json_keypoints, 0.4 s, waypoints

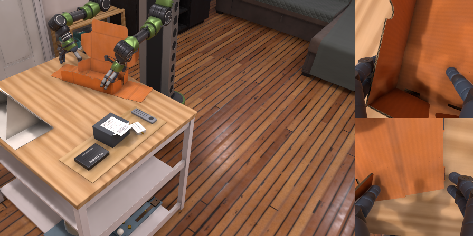R 558 -219 33, 5 -2 -100, -3 -100 2, 111, tips 0 -65 146, 12 63 147, -12 63 147. L 636 75 39, 35 -37 -86, -94 -17 -31, 101, tips 0 63 145, 12 -56 147, -12 -56 146. Base. Camera 1905 957 1051, -73 -28 -63, -40 91 6
{"right": {"points": [552.6, -216.4, 152.9, 560.0, -153.4, 31.8, 556.2, -284.2, 34.3], "thumb": [0.0, -64.8, 145.8], "index": [11.5, 63.5, 147.0], "middle": [-11.5, 62.8, 147.0]}, "left": {"points": [593.8, 119.4, 141.8, 579.4, 64.9, 19.7, 692.7, 85.2, 57.4], "thumb": [0.0, 62.5, 145.0], "index": [11.5, -55.7, 147.2], "middle": [-11.5, -55.8, 146.2]}, "base": [0.0, 0.0, 0.000]}

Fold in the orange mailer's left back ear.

{"right": {"points": [588.8, -151.7, 146.1, 567.0, -90.1, 26.1, 563.2, -220.6, 31.0], "thumb": [0.0, -64.8, 144.8], "index": [11.5, 63.7, 147.0], "middle": [-11.5, 62.1, 147.0]}, "left": {"points": [590.4, 118.7, 128.6, 582.8, 65.9, 5.8, 692.1, 85.7, 48.0], "thumb": [0.0, 60.7, 145.9], "index": [11.5, -56.1, 147.2], "middle": [-11.5, -55.2, 146.2]}, "base": [-0.2, -0.1, 0.000]}
